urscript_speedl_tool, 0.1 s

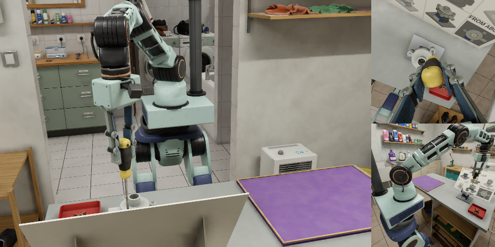R -159 357 804, 0 100 0, -60 0 -80, 31. Base. Camera 636, -1 34 94, 100 2 0

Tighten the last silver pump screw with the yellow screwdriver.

speedl(in_tool([-0.008, 0.006, -0.007, 0.01, 0.00, -1.88]), a=5)
rq_move(255)
set_base([0.000, 0.000, 0.00])
